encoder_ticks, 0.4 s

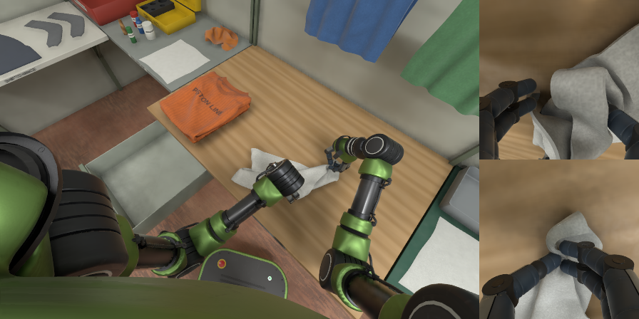R joints 8 9 108 34 -87 131, 562 -221 848, 8 2 -100, -67 -74 -7, 0, tips 0 -6 142, 12 9 145, -12 7 145. L joints -44 2 115 -28 -99 -93, 417 -71 834, 7 -37 -93, 70 68 -22, 57, tips 0 41 145, 12 -33 147, -12 -32 147. Torso joints 568. Base. Head 15 60. Camera 97 16 1557, 48 13 -87, 26 -97 0
2138,2153,3271,2433,1056,3538,0,0,-6,142,12,9,145,-12,7,145,1552,2069,3356,1734,926,993,57,0,41,145,12,-33,147,-12,-32,147,568,0,0,2048,2219,2732

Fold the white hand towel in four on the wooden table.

2138,2153,3271,2433,1056,3538,0,0,9,134,12,-5,139,-12,-6,138,1537,2072,3363,1704,913,998,54,0,37,145,12,-30,146,-12,-30,146,568,0,0,2048,2218,2732
